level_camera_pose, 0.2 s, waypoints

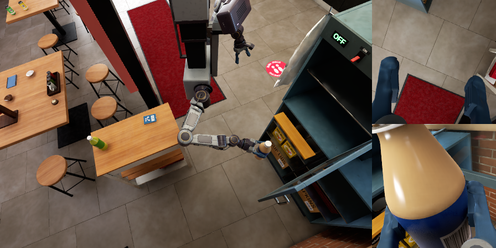R 313 1037 331, 95 16 -28, -28 0 -96, 66. L 252 902 896, 28 94 -21, -86 15 -49, 72. Base. Camera 1311, -11 89 44, 99 12 0
R578759333595516472472500404066 L563725474528594479414515451072 B500500500

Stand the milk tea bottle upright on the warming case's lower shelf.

R578759333595516472472500404057 B533471560
